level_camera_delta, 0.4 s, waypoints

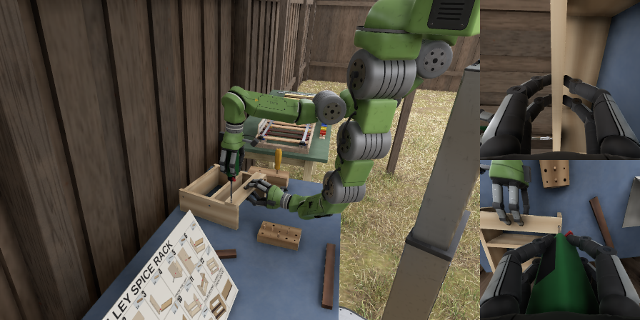R -15 536 1031, -4 100 -1, -37 -2 -93, 17, tips 20 -16 145, 18 18 145, -18 18 146, -18 -18 145. L 55 686 1144, -88 -1 48, -1 100 0, 8, tips 18 8 145, 18 -15 147, -18 -15 146, -18 8 144. Base. Camera 790, 1 43 90, 100 -3 0

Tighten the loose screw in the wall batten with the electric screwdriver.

R502510501500501499485t499528485i500459475m500458474r500541475 L500505499499500499492t500469479i500547467m500547466r500462472 B500500500
